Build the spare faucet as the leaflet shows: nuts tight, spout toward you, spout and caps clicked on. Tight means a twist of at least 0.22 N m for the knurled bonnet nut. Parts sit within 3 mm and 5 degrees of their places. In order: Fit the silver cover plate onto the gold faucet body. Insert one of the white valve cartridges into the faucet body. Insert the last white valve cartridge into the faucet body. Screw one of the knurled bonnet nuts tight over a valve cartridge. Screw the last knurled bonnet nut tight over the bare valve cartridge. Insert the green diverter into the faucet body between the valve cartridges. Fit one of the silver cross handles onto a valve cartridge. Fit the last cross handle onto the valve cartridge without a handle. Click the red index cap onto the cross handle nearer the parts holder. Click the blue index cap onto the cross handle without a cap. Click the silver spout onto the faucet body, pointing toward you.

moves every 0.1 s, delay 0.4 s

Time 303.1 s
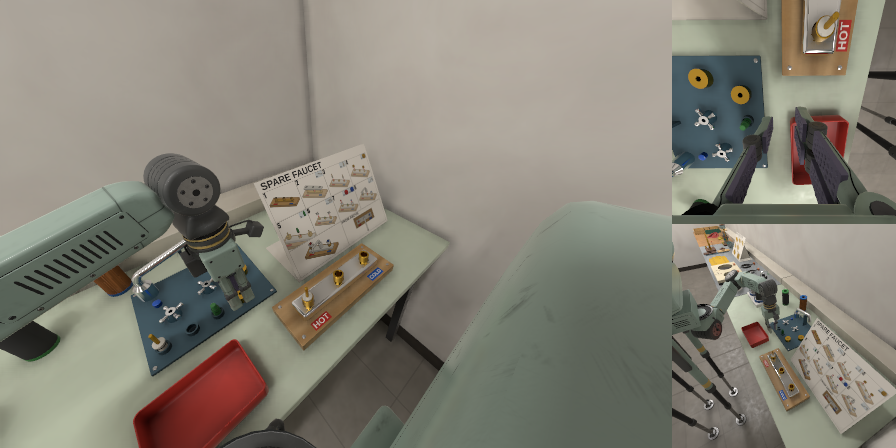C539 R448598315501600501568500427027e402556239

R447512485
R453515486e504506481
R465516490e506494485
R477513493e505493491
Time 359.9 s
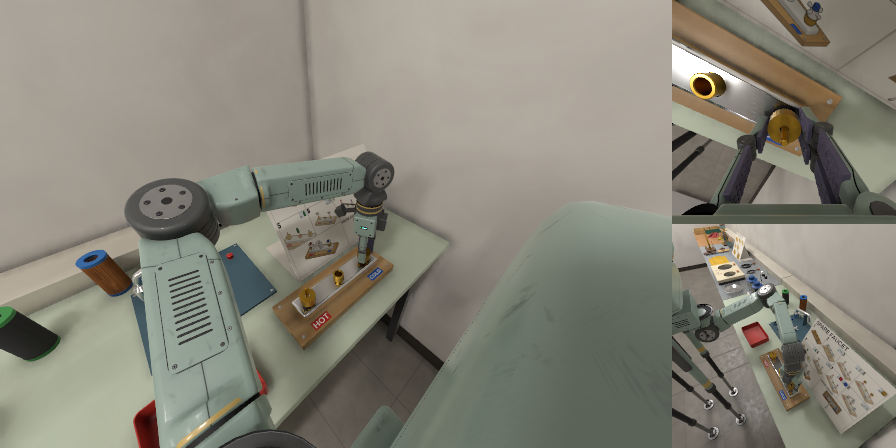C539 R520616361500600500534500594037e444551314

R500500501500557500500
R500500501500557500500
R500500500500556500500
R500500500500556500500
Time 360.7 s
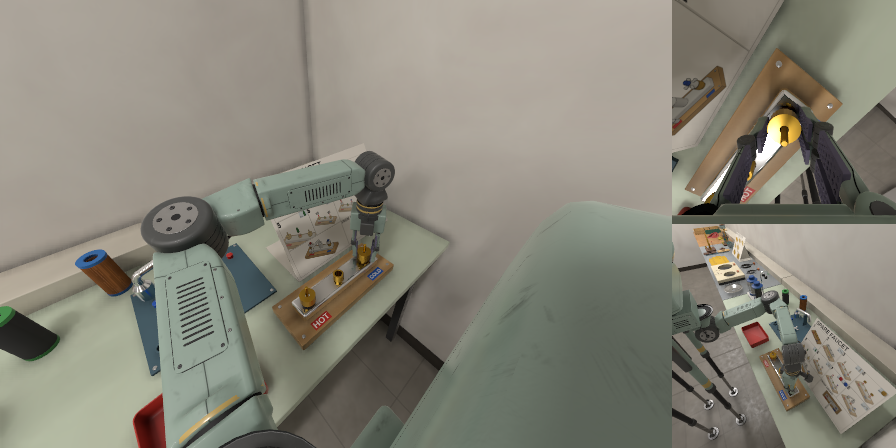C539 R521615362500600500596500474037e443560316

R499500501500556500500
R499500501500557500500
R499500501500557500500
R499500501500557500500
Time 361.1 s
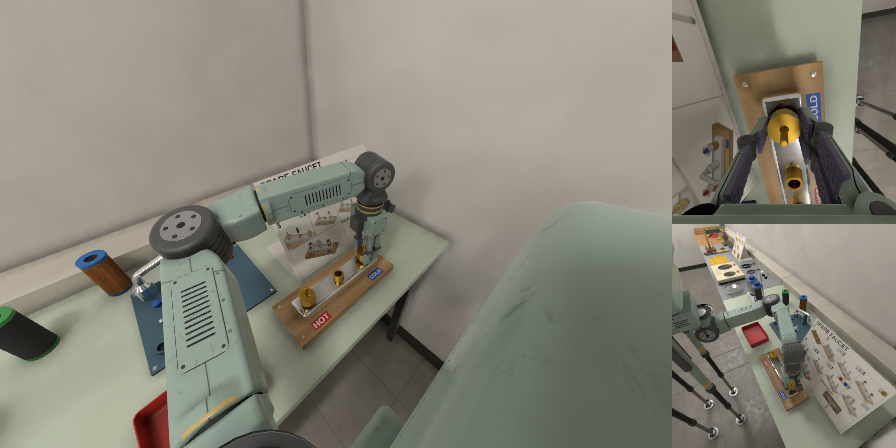C539 R521616362500600500548500412037e443565317

R499500501500555500500
R499499501500556500500e500495499
R499499501500557500500
R499499501500556500500
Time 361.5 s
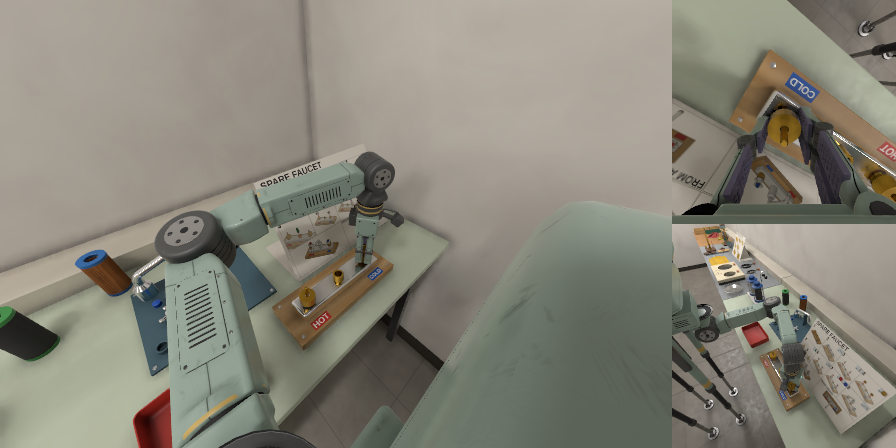C539 R521616361500600500469500405037e443568318

R500499501501556500500
R500499501501556500500
R500499502501557500500
R500499502500557500500
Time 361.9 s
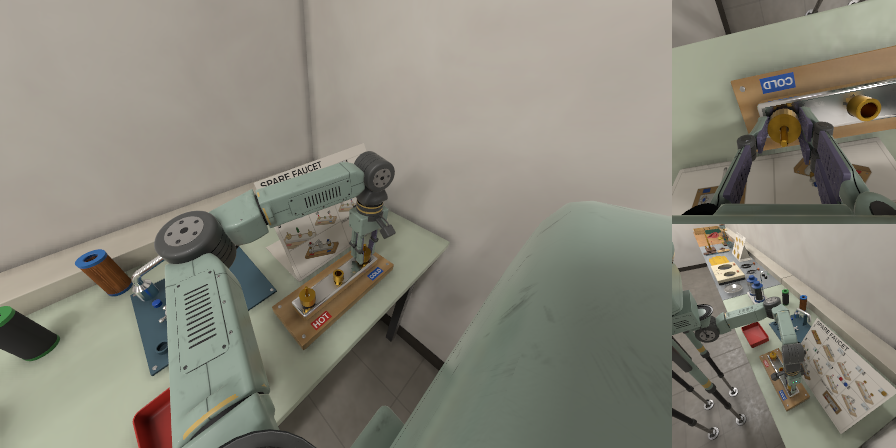C539 R521615361500600500410500456037e442568318

R500499502500552500500
R500499501501533500500
R500499501501513500500
hold
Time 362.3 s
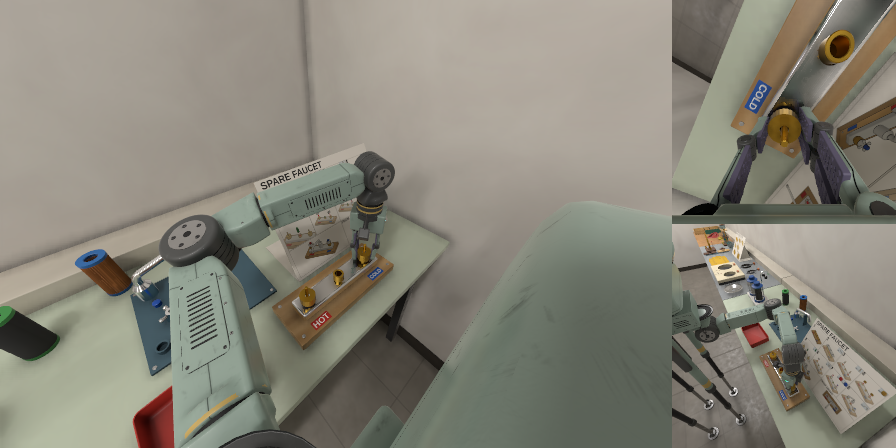C539 R521615361500600500406500535037e443570318

hold
R500499502501500500513
hold
R500499501500499500500
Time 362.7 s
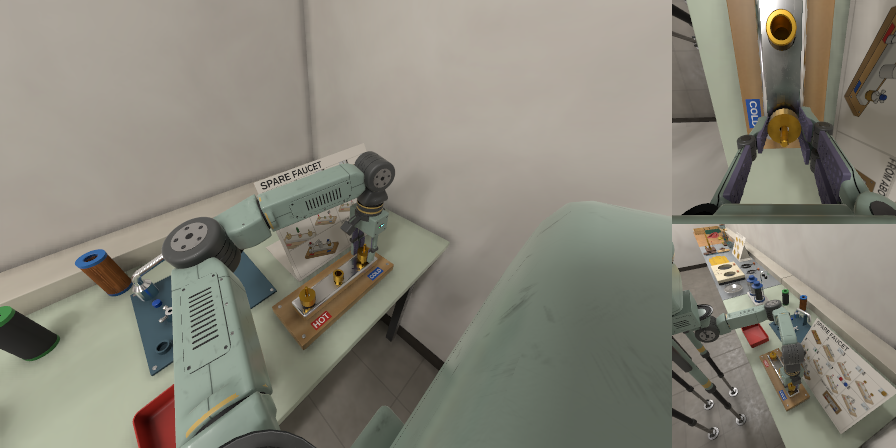C539 R521615361500600500434500575037e443572319

hold
R500500499500496500500
R500500500500478500500
R500500500500457500500
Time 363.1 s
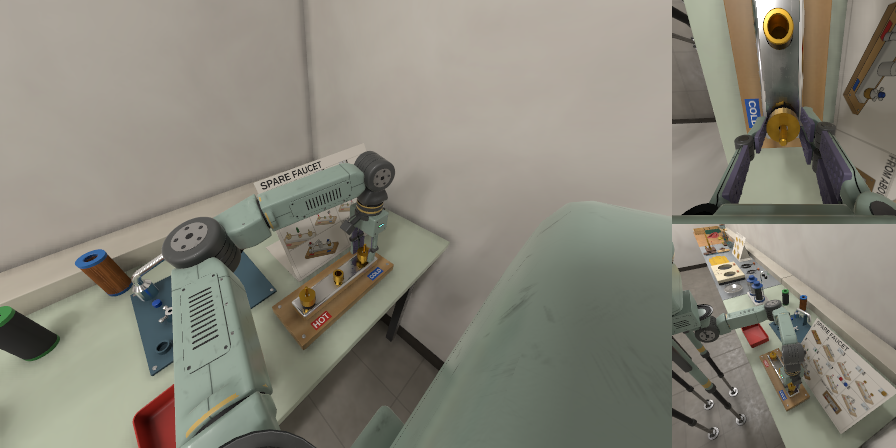C539 R521615362500600500435500576044e443572319

R500500500500446500500
R500500500500445500500
R500500500501444500500
R500500500501444500500
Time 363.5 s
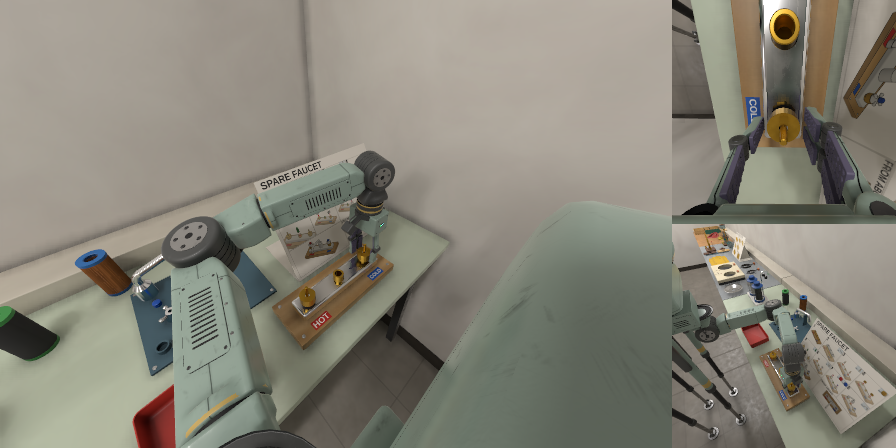C539 R521615362500600500426500567050e443571319

R500500500500443500500e499496499
R500500500500444499500
R500500500500444499500
R500500500500444500500
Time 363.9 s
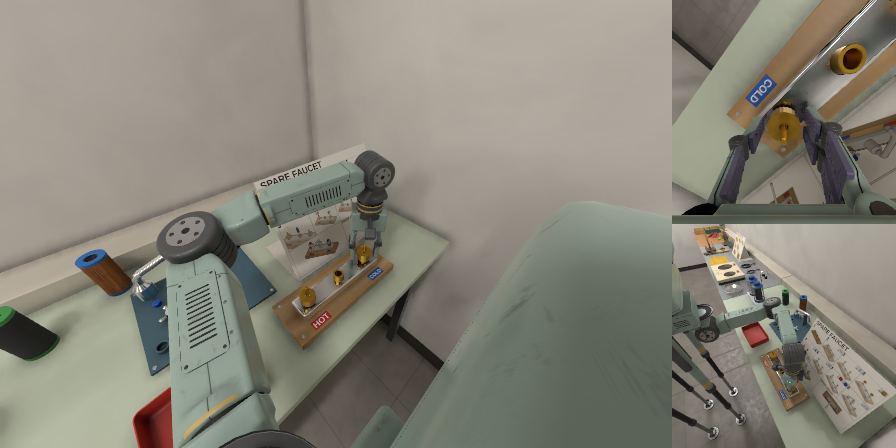C539 R521615362500600500400500495050e443568318

R500500500500444500500
R500500500500445500500
R500500500500443500500
R500500500500443500500
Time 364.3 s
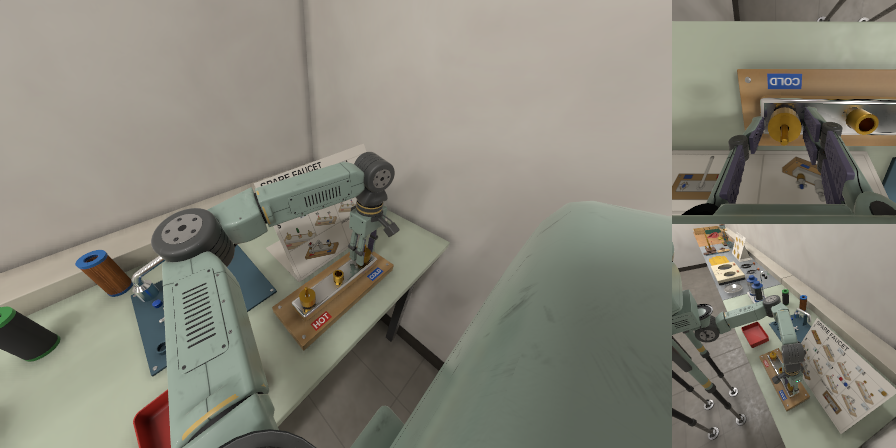C539 R521616362500600500435500424050e442566317

R500500500500443500500
R500500500500444500500
R499500500500444500500
R500499500500445500500
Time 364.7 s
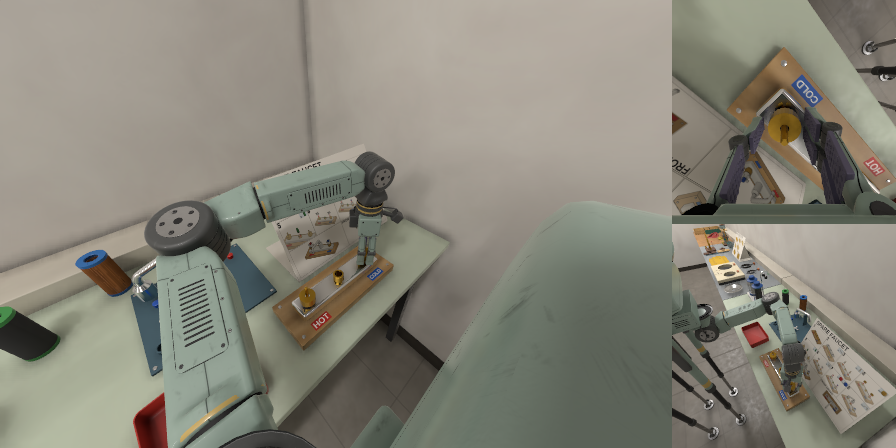C539 R521616362500600500509500400050e443561317

R500500500500445500500
R500500500501444500500
R500500500500443500500e501489496
R500499500500443500500e499502500
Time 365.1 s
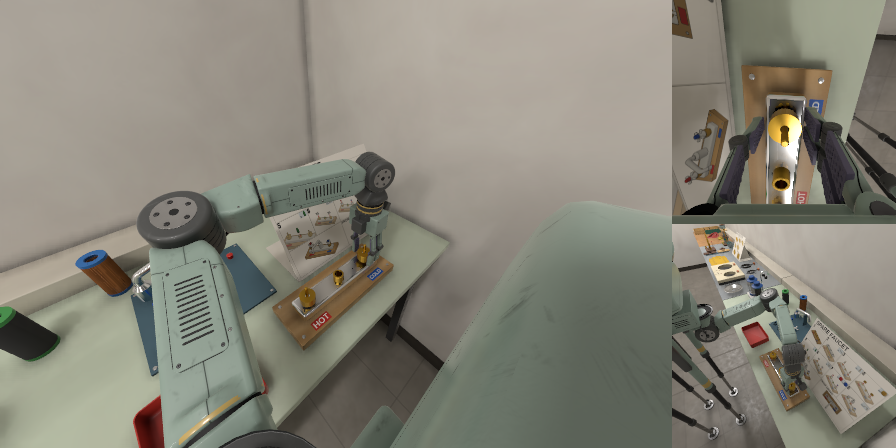C539 R521616362500600500579500438050e443556315

R500500500500444500500e499504501
R500501500500443500500e500500500
R500500500500445500500e499502500
R501499500500447500500e499502500
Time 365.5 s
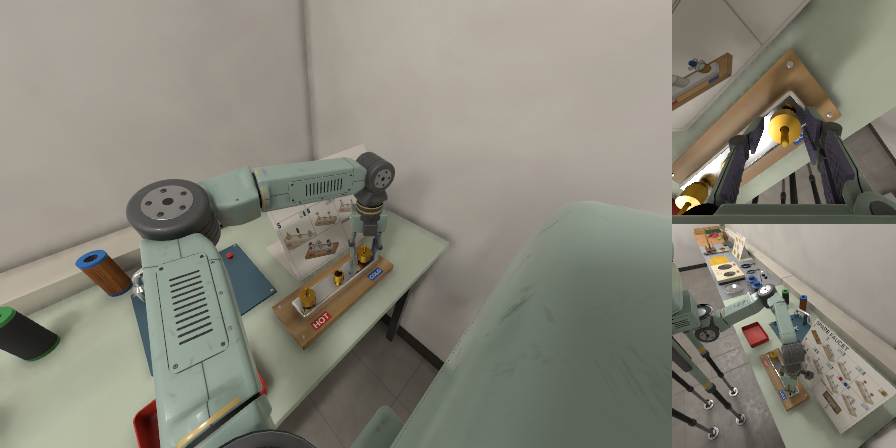C539 R520616362500600500599500513050e444551314

R500500500500467500500
R500500500500487500500
hold
hold
